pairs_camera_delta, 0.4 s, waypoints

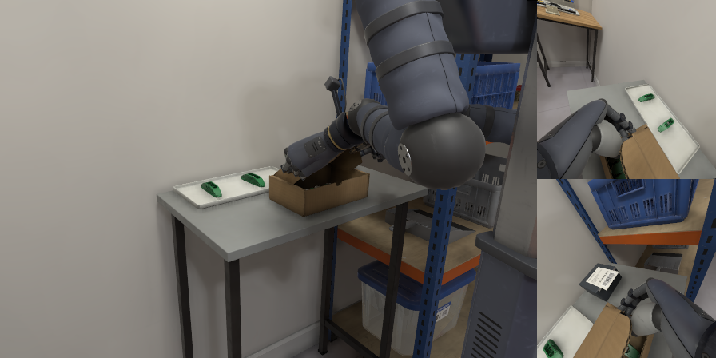R 228 -71 1060, -71 43 56, 61 -4 79, 0, tips 18 39 124, 24 53 124, 7 54 125, -10 43 56, -22 42 51. L 62 -35 950, -13 32 94, 92 -33 23, 0, tips 16 -37 124, 24 -51 126, 5 -52 125, -11 -43 56, -22 -42 51. Base. Camera 395, 0 -95 -33

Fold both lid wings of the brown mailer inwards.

R: position x=-4 y=-12 z=+2 rotation rx=-5.0 ry=+0.1 rz=-4.1 thumb thumb_x=+2 thumb_y=+19 thumb_z=-8 index index_x=-2 index_y=-6 index_z=-2 middle middle_x=-1 middle_y=-10 middle_z=-5 ring ring_x=+0 ring_y=+0 ring_z=+0 little little_x=+0 little_y=+0 little_z=+0 | L: position x=-2 y=-13 z=+2 rotation rx=-5.0 ry=+2.2 rz=-2.5 grip=+1 thumb thumb_x=+4 thumb_y=-21 thumb_z=-8 index index_x=-3 index_y=+8 index_z=-4 middle middle_x=+0 middle_y=+10 middle_z=-5 ring ring_x=+0 ring_y=+0 ring_z=+0 little little_x=+0 little_y=+0 little_z=+0 | base forward=+0 left=+0 turn_left=+0.0
